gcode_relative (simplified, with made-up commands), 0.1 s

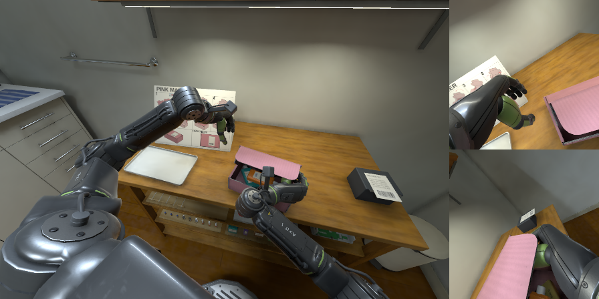R 516 7 938, 97 9 -24, 8 -100 -3, 0, tips 25 44 122, 20 56 125, 5 55 123, -12 52 121, -27 55 108. L 498 266 1018, 16 -21 -97, -98 -16 -12, 50, tips 15 -15 125, 21 -79 126, 4 -79 125, -12 -80 121, -28 -81 110. Base. Head 30 43. Camera 93 45 1373, 64 37 -68, 50 -86 0

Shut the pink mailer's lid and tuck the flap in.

T2 G91 G1 X-6.7 Y-32.7 Z2.6 A4.0 B2.9 C-2.7 S49.7
